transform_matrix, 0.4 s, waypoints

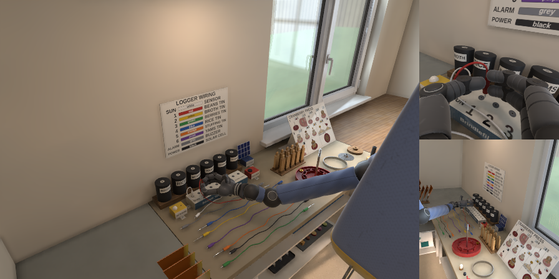R 877 124 114, 86 50 -13, 51 -86 10, 1, tips 0 -18 159, 15 5 160, -15 8 162. Base. Camera -91 650 937, 76 -45 -46, -52 -85 -3
matrix: 0.057 0.509 0.859 0.877 0.151 -0.855 0.496 0.124 0.987 0.101 -0.126 0.114; gripper: 0.001; thumb: 0.000 -0.018 0.159; index: 0.015 0.005 0.160; middle: -0.015 0.008 0.162
base: 0.000 0.000 0.000

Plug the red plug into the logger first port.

matrix: 0.042 0.500 0.865 0.891 0.106 -0.863 0.494 0.134 0.993 0.071 -0.089 0.106; gripper: 0.000; thumb: 0.000 0.001 0.147; index: 0.015 -0.010 0.150; middle: -0.015 -0.011 0.150
